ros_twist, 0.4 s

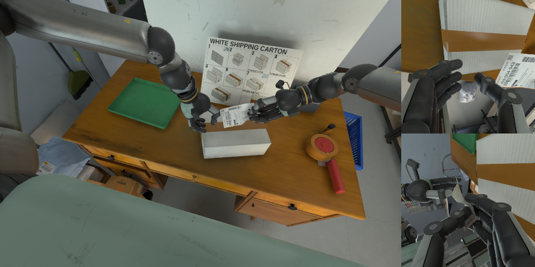R 537 -51 232, -30 83 -46, 16 -43 -89, 0, tips 0 -3 142, 23 4 146, 0 9 148, -23 -4 143. L 483 92 196, 12 -35 -93, 31 -88 37, 19, tips 0 19 145, 23 -18 146, 0 -18 147, -23 -18 147. Base. Head 15 57. Camera 123 18 700, 52 14 -84, 26 -96 0

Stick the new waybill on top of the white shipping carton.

right_twist: {linear: {x: -0.012, y: 0.008, z: -0.170}, angular: {x: -0.19, y: -0.04, z: 0.01}}
right_gripper: {position: 0.000}
right_thumb: {thumb_x: 0.000, thumb_y: 0.000, thumb_z: 0.000}
right_index: {index_x: 0.000, index_y: 0.000, index_z: 0.000}
right_middle: {middle_x: 0.000, middle_y: 0.000, middle_z: 0.000}
right_ring: {ring_x: 0.000, ring_y: 0.000, ring_z: 0.000}
left_twist: {linear: {x: 0.045, y: -0.118, z: -0.050}, angular: {x: 0.00, y: 0.00, z: 0.00}}
left_gripper: {position: 0.010}
left_thumb: {thumb_x: 0.000, thumb_y: -0.010, thumb_z: -0.001}
left_index: {index_x: 0.000, index_y: 0.010, index_z: -0.002}
left_middle: {middle_x: 0.000, middle_y: 0.009, middle_z: -0.001}
left_ring: {ring_x: 0.000, ring_y: 0.009, ring_z: 0.000}
cmd_vel: {linear: {x: 0.000, y: 0.000}, angular: {z: 0.000}}
head: {pan: 0.00, tilt: 0.00}
